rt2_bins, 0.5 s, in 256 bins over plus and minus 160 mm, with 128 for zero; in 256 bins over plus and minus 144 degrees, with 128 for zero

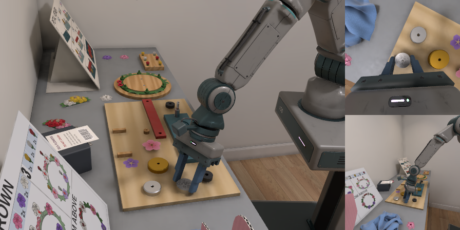R 543 338 32, 24 22 -94, 68 -73 0, 43. Camera 639 969 586, -7 -86 -50, -100 4 7

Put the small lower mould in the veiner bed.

0 127 91 176 128 128 128 174
